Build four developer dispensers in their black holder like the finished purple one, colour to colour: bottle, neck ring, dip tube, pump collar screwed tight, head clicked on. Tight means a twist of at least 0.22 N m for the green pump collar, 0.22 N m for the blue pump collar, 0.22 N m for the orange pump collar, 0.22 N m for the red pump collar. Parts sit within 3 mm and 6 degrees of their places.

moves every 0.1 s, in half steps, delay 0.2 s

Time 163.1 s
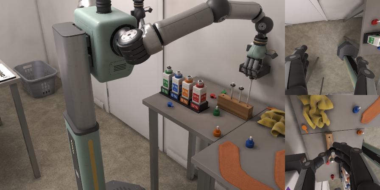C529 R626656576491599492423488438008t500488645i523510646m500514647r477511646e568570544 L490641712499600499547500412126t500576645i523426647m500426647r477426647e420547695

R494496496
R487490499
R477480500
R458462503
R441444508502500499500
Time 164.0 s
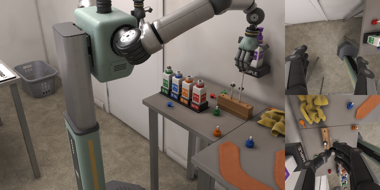C529 R614644579492599493423489438008t500488645i523510646m500514647r477511646e565558534 L490641711499600499547500412126t500576645i523426647m500426647r477426647e420546695

R413456531e470456494
R413470540e471464503
R411484547502500499500e482478509
R411496553t500502499i500501500m500496499r500501500
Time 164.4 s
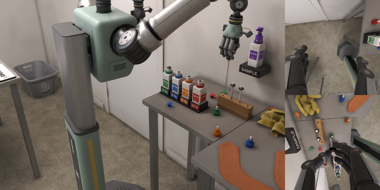C529 R596632585492599493423490438008t500488645i523509646m500514647r477511646e558546529 L490641711499600499547500412126t500576645i523426647m500426647r477426647e420546695

R421508552
R431516548
R450514536t500503499m500495499
R469508520502500499500
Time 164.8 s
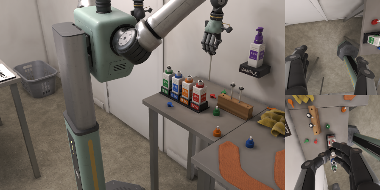C529 R577631597493600494422491438009t500487645i523509646m500514647r477511646e555543532 L490641711499600499547500412126t500576645i523426647m500426647r477426647e420546695

R486504508i500499500
hold
R499498496501500502500
R499498496
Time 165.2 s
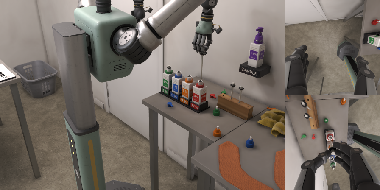C529 R570634603494600494422491438008t500487645i523510646m500513647r477511646e556544535 L490641712499600499547500412126t500576645i523426647m500426647r477426647e420546695

R499502496
R499510496499500503500
R497516499
R499522498
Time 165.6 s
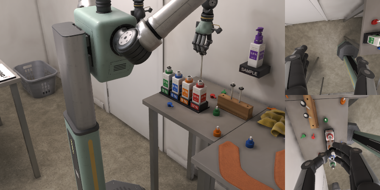C529 R570634603493600494422491438008t500487645i523509646m500513647r477511646e556544535 L490641711499600499547500412126t500576645i523426647m500426647r477426647e420546695

R499530496500500500500
R499544496
R499560496
R499576496e521536515
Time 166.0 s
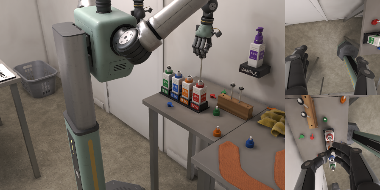C529 R570639603492599493423489438008t500487645i523509646m500513647r477511646e558547536 L490641712499600499547500412126t500576645i523426647m500426647r477426647e420546695

R499584498e520540518
R499584498
R497576497t500504499m500495498r500499500
R497560497t500503499
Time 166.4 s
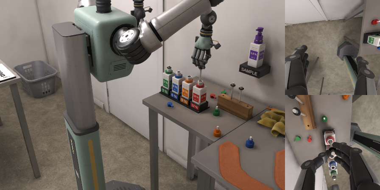C529 R570655603491599493423489438008t500487645i523509646m500513647r477511646e562555539 L490641711499600499547500412126t500576645i523426647m500426647r477426647e420546695

R499540496
R499524496
R499516496t500502499m500496499
R499508496t500501500m500499500
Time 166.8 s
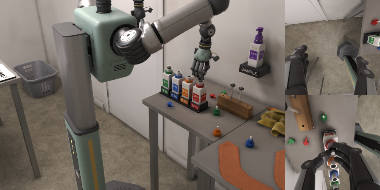C529 R570669603491599493423489438008t500487645i523509646m500513647r477510646e566563541 L490641712499600499547500412126t500576645i523426647m500426647r477426647e420546695

Rt500499500m500501500r500501500
Ri500501500
Rt500498500i500502500m500501500r500502500
Rm500501500r500502500
Rt500496500i500504500m500503500r500504500
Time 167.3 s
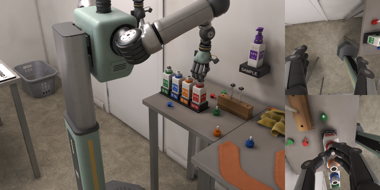C529 R570671603492599493423489438010t500487645i523509646m500515647r477511646e566564541 L490641711499600499547500412126t500576645i523426647m500426647r477426647e420546695

Rt500492500i500508500m500506499r500507500
Rt500490500i500509500
Rr500505501
Rt500497500m500501500
hold
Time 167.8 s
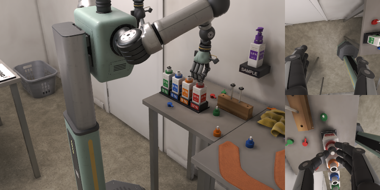C529 R570671603492599493423489438021t500481645i523516646m500519647r477517646e566564541 L490641712499600499547500412126t500576645i523426647m500426647r477426647e420546695

Rt500501500r500501500
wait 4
R501498497
hold
hold
hold
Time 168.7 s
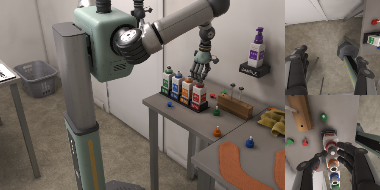C529 R570671603492599493423489438025t500478645i523520646m500520647r477520646e566564541 L490641712499600499547500412126t500576645i523426647m500426647r477426647e420546695

R499488496
R506476493
R529472487
R556474478
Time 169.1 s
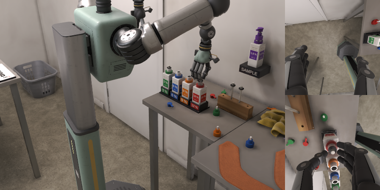C529 R570669603492599493423489438025t500478645i523520646m500520647r477520646e566564541 L490641712499600499547500412126t500576645i523426647m500426647r477426647e420546695

R579478472
R590486465e508514493
R590492465
R590498465
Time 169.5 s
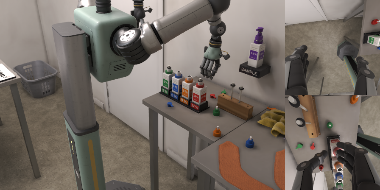C529 R584664598491599493423489438025t500478645i523520646m500520647r477520646e566561538 L490641711499600499547500412126t500576645i523426647m500426647r477426647e420546695

R591502465500500500500
R586508467e509534524
R580510469e509538529
R570512471e506536532
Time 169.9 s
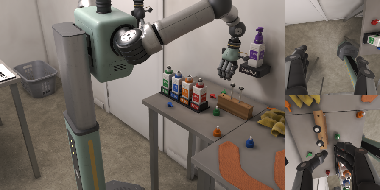C529 R604665591491599493423488438025t500478645i523520646m500520647r477520646e567565538 L490641711499600499547500412126t500576645i523426647m500426647r477426647e420546695

R552508478499500498500
R529504487
R512500493
hold
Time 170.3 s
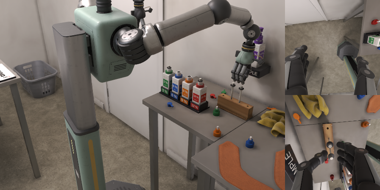C529 R618667586491599493423488438025t500478645i523520646m500520647r477520646e568572543 L490641711499600499547500412126t500576645i523426647m500426647r477426647e420546695

hold
hold
R499508496t500501500m500498500r500499500
R497518497t500504500i500496500m500495500r500495500
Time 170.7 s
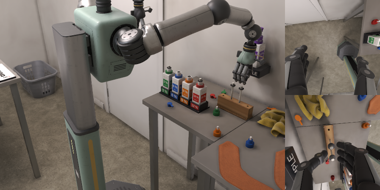C529 R619667586491599493423489438025t500478645i523520646m500520647r477520646e568572544 L490641711499600499547500412126t500576645i523426647m500426647r477426647e420546695

R497530497
R495536498t500504500m500495500r500495500
R497528499t500504500i500496500m500495500r500495500
R499518496t500504500i500496500m500495500r500495500
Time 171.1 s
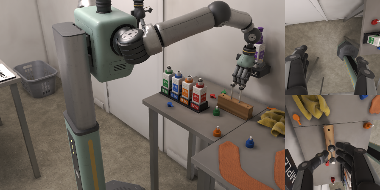C529 R619672586491599493423488438018t500481645i523517646m500516647r477516647e569575544 L490641711499600499547500412126t500576645i523426647m500426647r477426647e420546695

R499508496t500504500m500495500r500495500
R497502497t500504500i500496500m500497500r500497500
Rt500504500i500496500m500499499
R499498496t500501500i500501500m500497499
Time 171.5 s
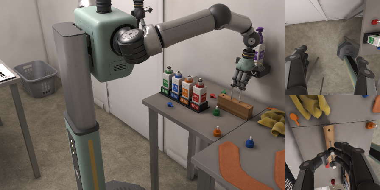C529 R619675586491599493423489438010t500484645i523513646m500512647r477511647e570577544 L490641711499600499547500412126t500576645i523426647m500426647r477426647e420546695

R499492496t500504498i500500499m500495498r500498499
R499480496t500506497i500499499m500493497r500496498
R499460496t500507497
R497442497i500498499m500493497r500497499
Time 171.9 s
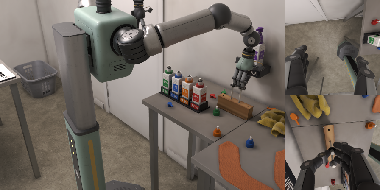C529 R618674586491599493423489438009t500486645i523511646m500512647r477509646e570577544 L490641712499600499547500412126t500576645i523426647m500426647r477426647e420546695

R497430497i500498500m500493498
R497434497
R499448498m500492498
R499470496
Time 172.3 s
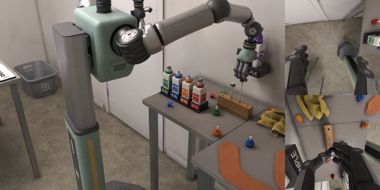C529 R618662586491599493423489438008t500487644i523509645m500513647r477506645e568571544 L490641711499600499547500412126t500576645i523426647m500426647r477426647e420546695

R499486496
hold
Rt500503499i500501500m500493498r500501501
Rt500501500i500502501m500494498r500502501
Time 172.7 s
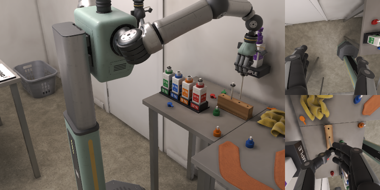C529 R618656586491599493423489438008t500487644i523509645m500512647r477505645e566567545 L490641712499600499547500412126t500576645i523426647m500426647r477426647e420546695

hold
hold
hold
R498500494
hold
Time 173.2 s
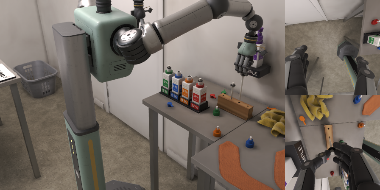C529 R618656586491599493423489438008t500486645i523510646m500512647r477507646e566567545 L490641711499600499547500412126t500576645i523426647m500426647r477426647e420546695

hold
hold
R487490499
R472478500
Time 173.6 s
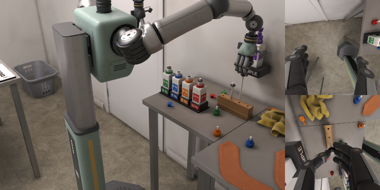C529 R618656586491599493423489438008t500486645i523510646m500512647r477507646e566567544 L490641711499600499547500412126t500576645i523426647m500426647r477426647e420546695

R451462502
R435446504
R423436506e478446472
R417432508t500504499e472442477
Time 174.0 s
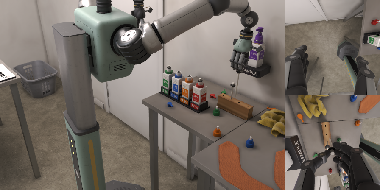C529 R611650587491599493422489438008t500486645i523510646m500512647r477507646e566562540 L490641712499600499547500412126t500576645i523426647m500426647r477426647e420546695

R416430509t500503499m500495498e467440481
R416434509t500504499e466446483
R413442514t500505498i500499499m500494498r500499500e466452490
R409452520t500504499e464456497
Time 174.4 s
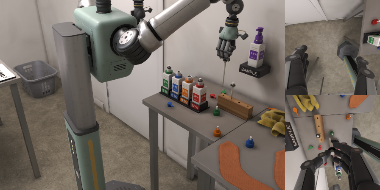C529 R593635589492599493422489438008t500486645i523510646m500512647r477507646e560549532 L490641711499600499547500412126t500576645i523426647m500426647r477426647e420546695

R405468530t500504498e474470506
R404482539t500505498e487486516
R413500553t500504498e496500534
R425514566t500503499i500501501e499510552
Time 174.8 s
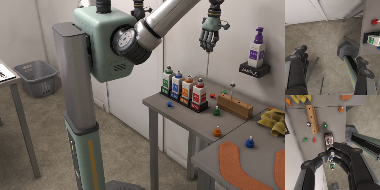C529 R573627596492599493422489438008t500486645i523509645m500512647r477506646e553540530 L490641711499600499547500412126t500576645i523426647m500426647r477426647e420546695

R446524572t500502499r500501500e497516565
R466530573m500495498
R482526554
R493516531
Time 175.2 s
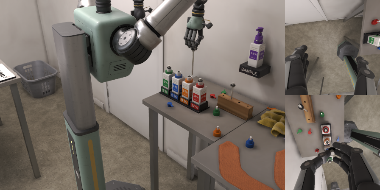C529 R559630611491599493422489438008t500486645i523510646m500512647r477507646e551541540 L490641712499600499547500412126t500576645i523426647m500426647r477426647e420546695

R498506511
R497500499502500499500
hold
hold
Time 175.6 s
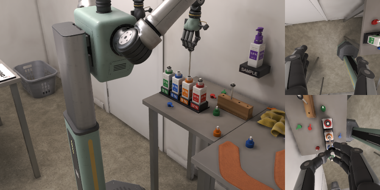C529 R557634618491599493422489438008t500486645i523510646m500512647r477507646e551544549 L490641712499600499547500412126t500576645i523426647m500426647r477426647e420546695

hold
hold
R501498497
hold
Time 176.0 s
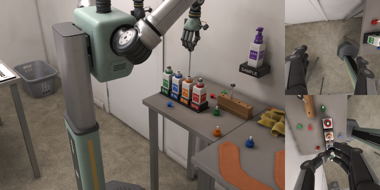C529 R557634618492599493422489438008t500486645i523510646m500512647r477507646e551544549 L490641712499600499547500412126t500576645i523426647m500426647r477426647e420546695

hold
hold
R499508496
R499518496
R499524496
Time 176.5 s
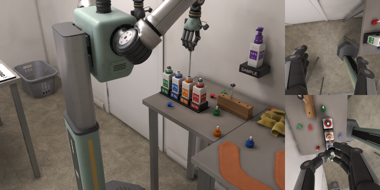C529 R558633618492599493422489438008t500486645i523510646m500512647r477507646e551544549 L490641711499600499547500412126t500576645i523426647m500426647r477426647e420546695

R499530498
R499546496
R499560496
R499574496
